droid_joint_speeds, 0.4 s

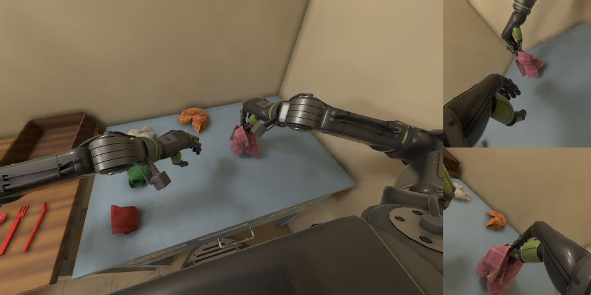R joints 57 70 -57 136 40 -61 55, 454 -202 1003, 31 10 -95, 91 26 32, 0, tips 15 38 126, 21 51 126, 9 54 127, -12 47 122, -28 49 109. L joints 78 44 -85 132 48 -52 44, 385 3 973, 14 -20 -97, -56 79 -25, 36, tips 15 -21 124, 21 -72 125, 4 -73 125, -13 -74 122, -28 -75 109. Torso joints 413. Base. Head -15 52. Camera 95 -20 1375, 59 -16 -79, -26 -97 0

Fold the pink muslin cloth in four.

[-0.16, -0.10, -0.12, -0.22, -0.09, 0.11, -0.09, 1.00, 0.000, 0.000, 0.000, 0.000, 0.000, 0.000, 0.000, 0.000, 0.000, 0.000, 0.000, 0.000, 0.000, 0.000, 0.000, 0.00, 0.00, 0.00, 0.00, 0.00, 0.00, 0.00, 0.62, 0.000, 0.000, 0.000, 0.000, 0.000, 0.000, 0.000, 0.000, 0.000, 0.000, 0.000, 0.000, 0.000, 0.000, 0.000, 0.000, 0.000, 0.000, 0.000, 0.00, 0.00]
